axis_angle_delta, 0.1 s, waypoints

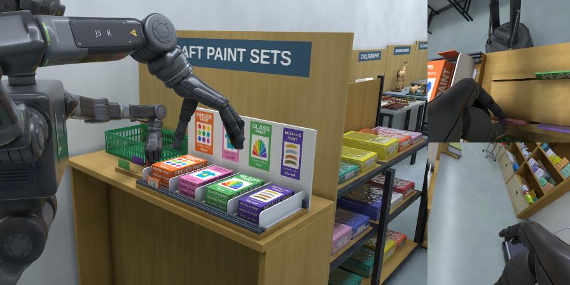R 383 -325 405, 0 0 -100, 100 0 0, 96, tips 15 -12 123, 21 106 124, 4 106 125, -13 107 122, -28 104 102. L 347 656 53, 9 28 -96, 30 91 29, 0, tips 14 -37 124, 17 -52 126, 7 -44 72, -10 -41 63, -21 -40 56. Base. Camera 221 -1077 613, 22 94 -26, 97 -22 2

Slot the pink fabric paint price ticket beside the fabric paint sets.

right position: 0.0 0.0 0.0; rotation: 0.07 1.00 0.00 0.1; thumb: 0.0 0.0 0.0
left position: 0.0 0.0 0.5; rotation: 0.36 -0.54 0.76 0.1; thumb: 0.2 -1.0 -0.3; index: 0.2 1.1 -0.4; middle: 0.0 0.0 -0.2; ring: 0.0 0.0 -0.2; little: 0.0 0.0 0.0
base: 0.0 0.0 0.0
